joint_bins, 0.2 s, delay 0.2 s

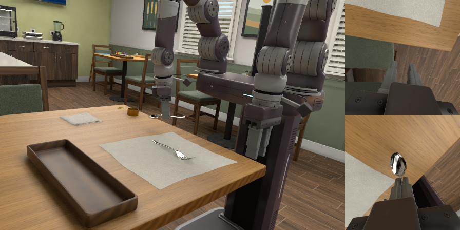R joints -1 35 10 134 0 13 41, 284 -186 61, -20 0 -98, -64 -75 13, 5. L joints 10 16 32 115 0 17 -101, 349 241 90, -1 0 -100, -100 0 1, 26. Torso joints 657. Base. Camera 940 559 332, -66 -71 -26, -75 65 10

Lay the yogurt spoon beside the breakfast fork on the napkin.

109 132 125 115 127 140 73 0 128 128 128 128 128 128 128 70 128 128 128 128
